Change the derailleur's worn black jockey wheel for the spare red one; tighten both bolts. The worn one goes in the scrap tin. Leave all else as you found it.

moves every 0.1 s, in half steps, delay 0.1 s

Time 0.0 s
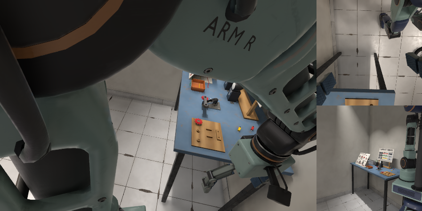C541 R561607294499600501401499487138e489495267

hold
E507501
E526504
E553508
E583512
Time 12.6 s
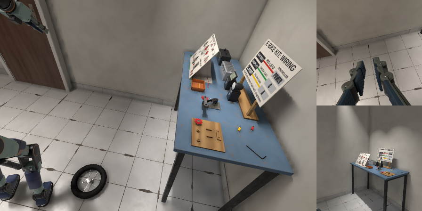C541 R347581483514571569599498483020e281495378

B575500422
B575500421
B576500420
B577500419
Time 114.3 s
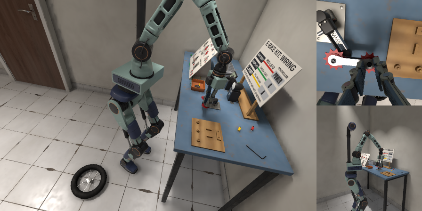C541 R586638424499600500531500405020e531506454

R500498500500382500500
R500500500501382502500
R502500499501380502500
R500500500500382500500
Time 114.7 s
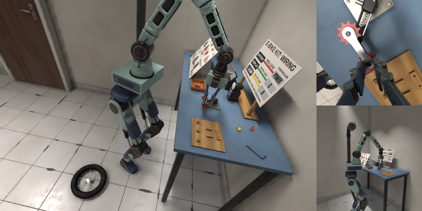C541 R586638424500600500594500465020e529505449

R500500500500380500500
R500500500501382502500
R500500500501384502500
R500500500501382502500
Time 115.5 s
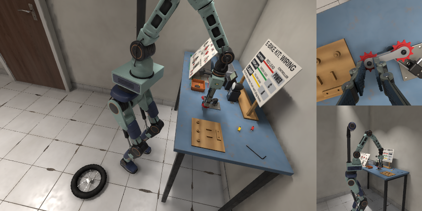C541 R585637424500600500513500599020e525506438

R500502500500382500500
R499500503500380500500
R500500500500380500500
R502500499501384502500
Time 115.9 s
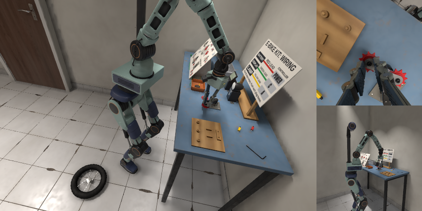C541 R585637424500600500430500572020e523507432

R500500500501382502500
R500500500500384500500
R500502500500382500500e488514459
R500502500498380501500
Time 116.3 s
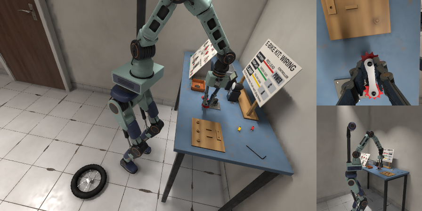C541 R585637424500600500400500491020e520509425

R502502499500382500500
R498504501501382502500
R500504500501384502500
R500504500500390500500
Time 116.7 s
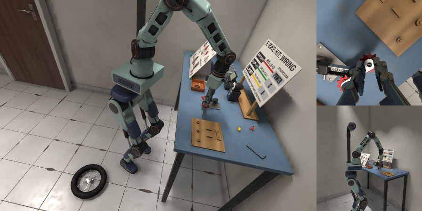C541 R585638424499600500445500416020e518513415

R500504500500432500500
R497502499500478500500
hold
R500502500500500500500
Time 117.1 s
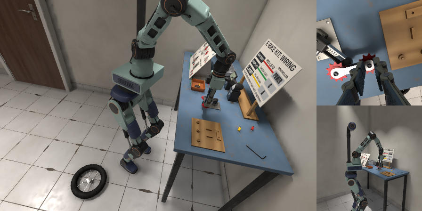C541 R586638424500600500484500401020e517516410

hold
R500502500500500500480
hold
hold
hold
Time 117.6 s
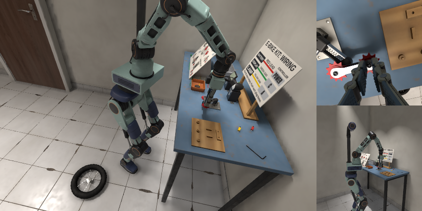C541 R585638424500600500485500401011e516516410

R500502500500510500500
R500502500500550500500
R500502500500594500500
R500502500500616500500
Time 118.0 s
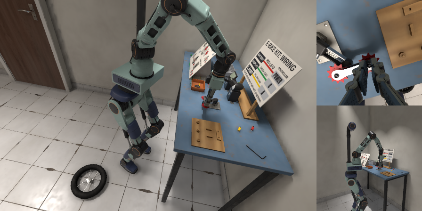C541 R585638424500600500469500405010e517515411

R501502502500620500500
R501502502500618500500
R501502502500618500500
R501502502500618500500
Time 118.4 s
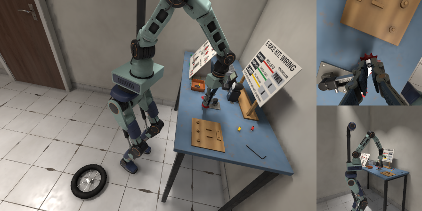C541 R585638424500600500407500464009e520510421

R501502502499618498500
R501502502499618498500
R504502503500618500500e512494528
R504502503500618500500
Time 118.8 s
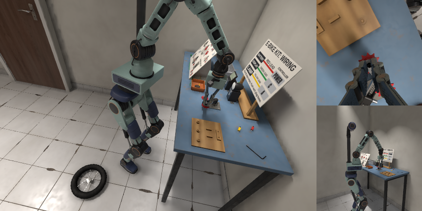C541 R585638424500600500414500551009e522508429

R503502501499620498500
R503502501499618498500
R503502501499618498500
R504502500499618498500
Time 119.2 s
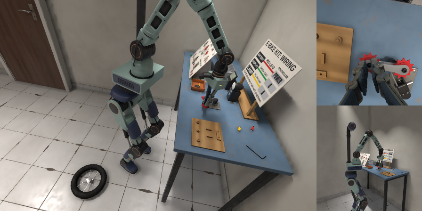C541 R585638424500600500486500599009e524506435

R504502500497620499500
R504502500497620499500
R504502500499618498500
R504502498499618498500
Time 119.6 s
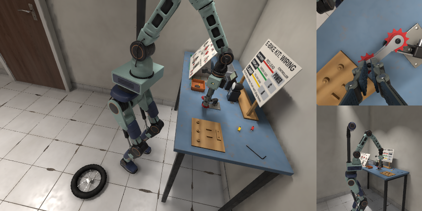C541 R585638424499600500568500573009e527506441

R504502498499620498500
R504502498497620499500
R504502498497620499500
R502502499499618498500e508502521
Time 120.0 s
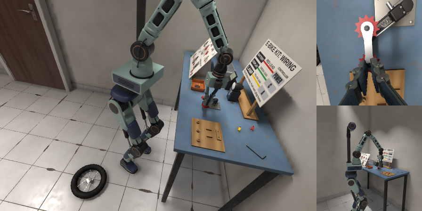C541 R585638424499600500600501492009e529506447

R501502497499616498500
R501502497499620498500
R502502499497620499500
R502502499497618499500
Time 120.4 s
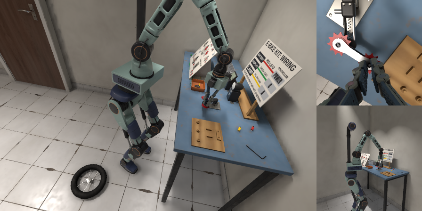C541 R586638424500600501556501417009e531506452

R500502500497612499500
R500502500498568501500
R500502500498526501500
hold
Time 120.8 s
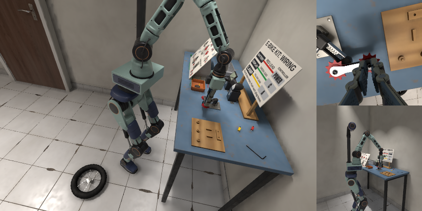C541 R586639424500600500486500401009e533507457

hold
R500502500500498500514
R500502500500498500511
hold
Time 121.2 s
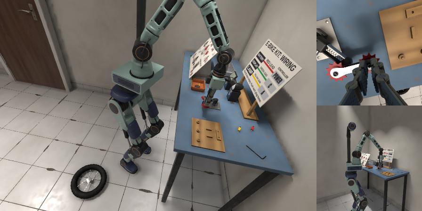C541 R586639424500600500483500401009e533507457

hold
R501504502500492500500
R501500502500450500500
R500500500500404500500
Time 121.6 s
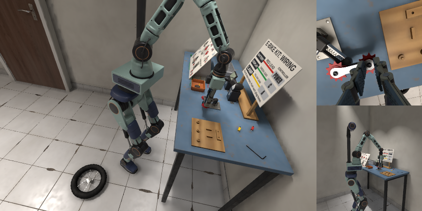C541 R586638424500600500486500401020e533507457

R499498498499384503500
R497498499499382503500
R500498500501380502500
R500500500501380502500
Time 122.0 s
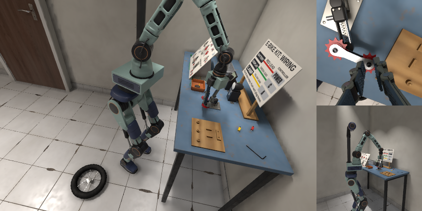C541 R586638424499600499560500420020e531506453

R500500500500382500500
R500500500500382500500
R500500500501382502500
R502500499501380502500
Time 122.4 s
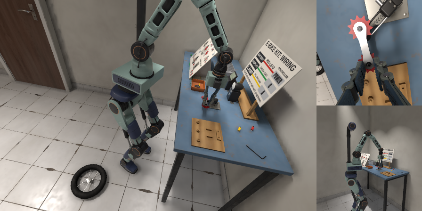C541 R585638424500600499600500498020e528505447

R500500500501382502500e488502468
R498500501501382502500
R500500500501380502500
R500500500501382502500
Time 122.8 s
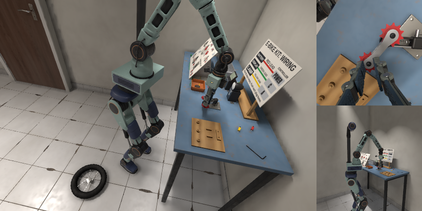C541 R586638424500600500564501577020e526506441

R500500500500382500500
R500500500500382500500
R500500500501382502500
R500502500501382502500
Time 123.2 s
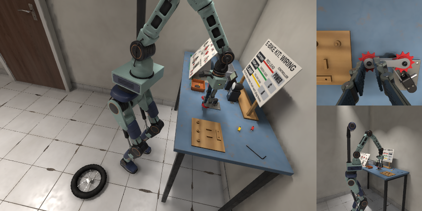C541 R585638424500600500479500598020e524506435

R500502500500382500500
R498500501500380500500
R500500500501384502500
R500500500499382503500e490512458
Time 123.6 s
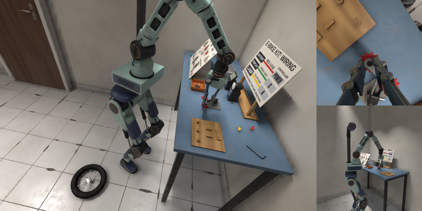C541 R585638424500600500411500545020e522508429

R500500500500382500500
R498502501500382500500
R500504500500382500500
R502504499501382502500
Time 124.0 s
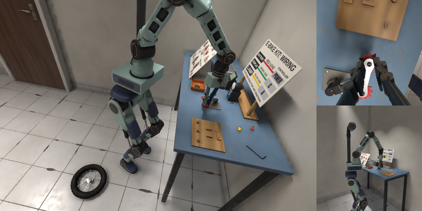C541 R585638424500600500409500458020e519510420

R499504498501382502500
R497506499500390500500
R498506501500432500500
R496506502499476503500
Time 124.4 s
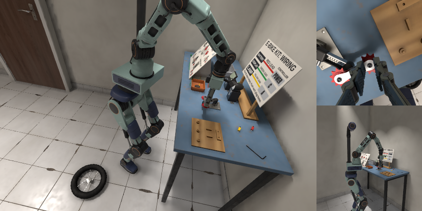C541 R586638424500600500473500404020e517515411

hold
R497506499500500500500
hold
hold
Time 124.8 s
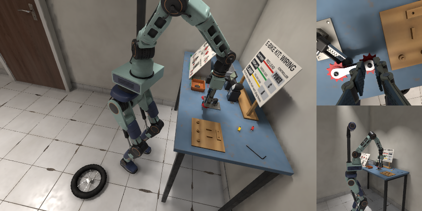C541 R586638424500600500485500401020e517516410

R496506500499502503490
R496506500499502503490
R495506498500502500481
R497504499500510500500
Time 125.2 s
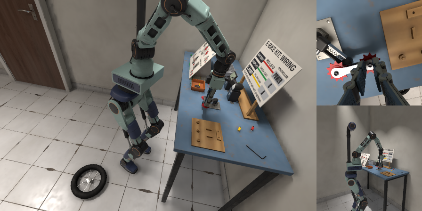C541 R585638424500600500485500401012e517516410

R498504501500552500500
R497504499500596500500
R498504501500616500500
R498504501500622500500
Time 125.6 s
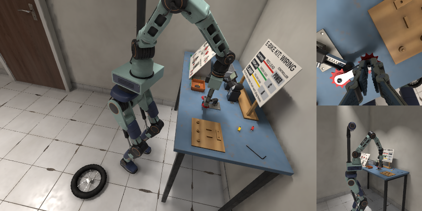C541 R585638424500600500451500413009e517513414

R498504501500624500500
R498504501500622500500
R498504501500622500500
R498504501500624500500
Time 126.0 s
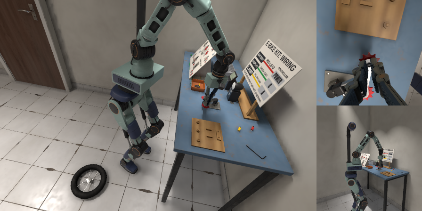C541 R585638424500600500401500483009e520509423

R498504501500622500500
R500504500500620500500
R500504500500622500500
R500504500500622500500
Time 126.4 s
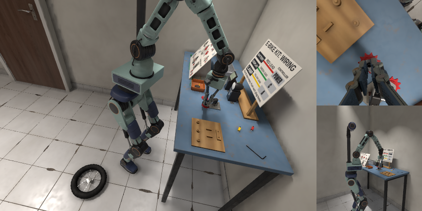C541 R585638424500600500426500567009e523507431

R500504500499624498500
R500504500497622499500
R500504500498622501500
R500504500500624500500
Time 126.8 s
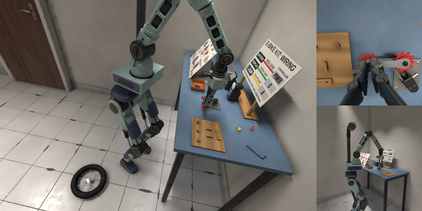C541 R585638424500600500505500600008e525506437

R500504500499622498500
R500504500499622498500
R499504498499622498500
R499504498500622500500
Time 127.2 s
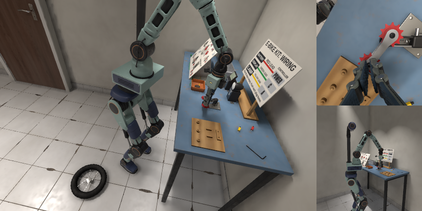C541 R585638424500600500582500557006e527506443

R499506498500622500500
R499506498500620500500e510502520
R499506498499622498500
R499506498499622498500
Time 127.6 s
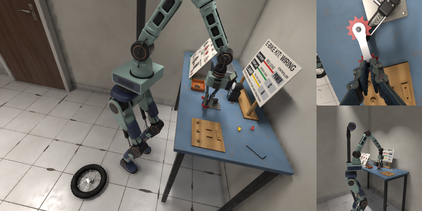C541 R585638424500600500596500472006e529506448

R499506498500624500500
R499506498500622500500
R499506498498622501500
R497506499498614501500
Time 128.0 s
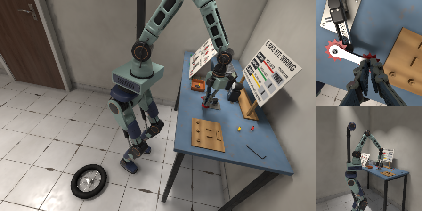C541 R586638424500600501538501407006e532506454

R497506499498572501500
R498506501500526500500
R498506501500508500500
hold
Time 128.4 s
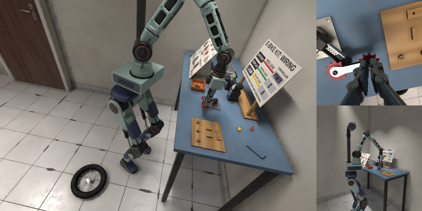C541 R586638424500600500486500401006e533507458

hold
R498506501500502500515
R498506501500502500513
hold
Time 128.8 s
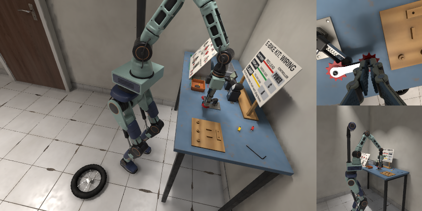C541 R586638424500600500485500401007e533507458

hold
R499504498500494500500
R499496498500454500500
R499490498501408502500
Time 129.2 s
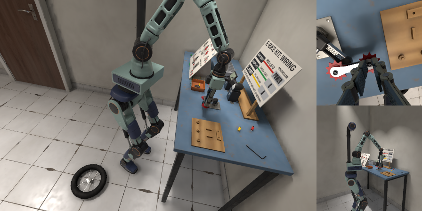C541 R585638424500600500487500401018e533507458

R500486500500386500500
R503488501500382500500
R503492505500382500500
R504496507501382502500
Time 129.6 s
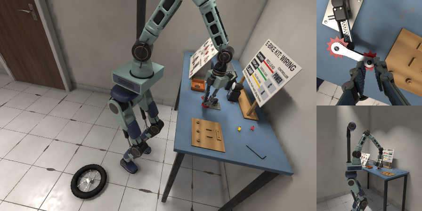C541 R585636424500600500561500420019e529505453

R502500513501382502500
R503500514500382500500
R503500519500382500500
R504500521500382500500
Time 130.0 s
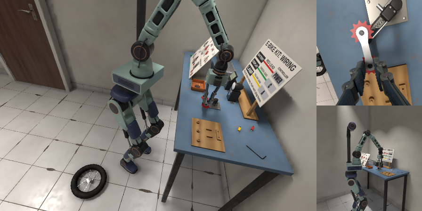C541 R586636427500600500600500498019e527505449

R504500522501380502500
R503500523501382502500
R504500525500384500500
R504500525500382500500
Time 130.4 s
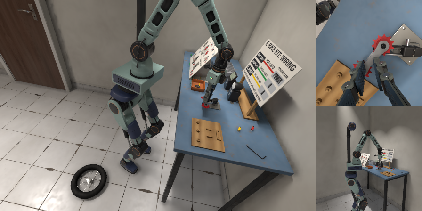C541 R586636431500600500564500577020e526504446

R504500525501382502500e496502478
R504502525501382502500e496504475
R504500522500382500500
R502500521500384500500
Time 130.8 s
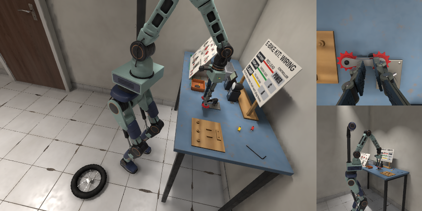C541 R587636437500600500479500598020e525505442

R503500519499382503500
R502502517499382503500
R503500514501382502500
R500500509500384500500
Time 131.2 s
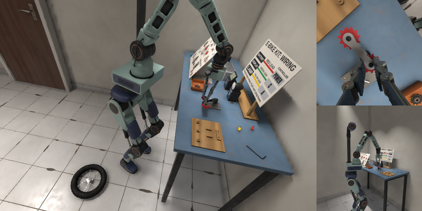C541 R588636441499600499411500545020e524506438

R502502504500382500500
R501504502501380502500
R501508502501382502500
R500512500500382500500
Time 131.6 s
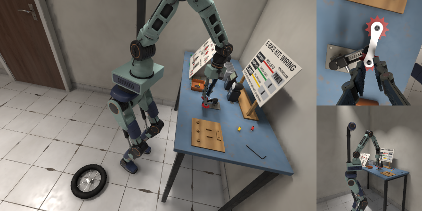C541 R588636442499600500409499458020e524508431

R500514500500382500500
R500514500501390502500
R500508500500432500500
R502506499500476500500
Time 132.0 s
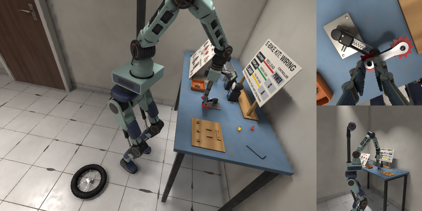C541 R588638443499600500473499404019e524512421

hold
hold
R504506498502502499490
R504506498502502499490
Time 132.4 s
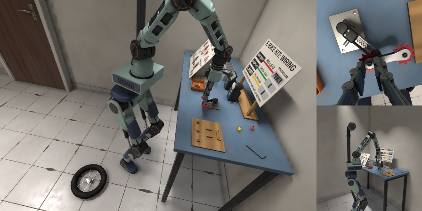C541 R588638443499600499485499401019e524513420

R504506498500502500491
R502506499500510500489
R502506499500550500500
R502506499499596498500
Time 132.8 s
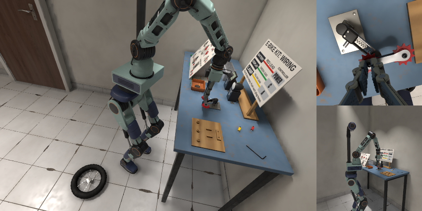C541 R588638442499600500482500402008e524513420

R500506500499616498500
R500506500500622500500
R502506499500622500500
R503506501500622500500
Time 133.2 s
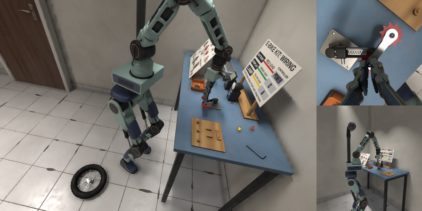C541 R588638442500600500418500443007e525509428

R503506501499624498500
R503506501499620498500
R503506501499620498500
R503506501500622500500
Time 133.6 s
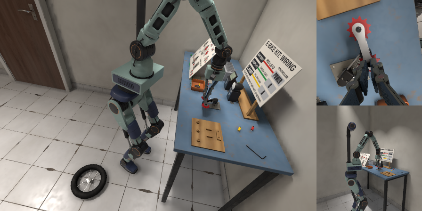C541 R588638442500600500404500528007e526507437

R503506501499624498500
R503506501499622498500
R504506500501620497500
R504506500501622497500
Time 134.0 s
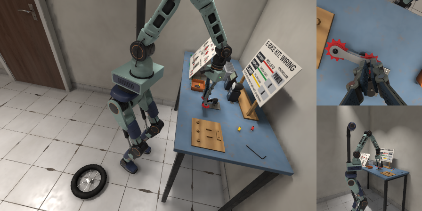C541 R588638442499600500462500593007e527506444

R504506500499620498500
R504506500499622498500
R504506498499622498500
R504506498499622498500
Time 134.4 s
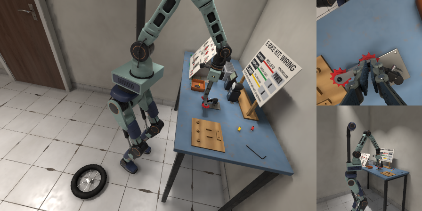C541 R588638442499600500549501587007e529505449

R504506498499622498500
R504506498499624498500
R504506498499622498500
R504506498499622498500
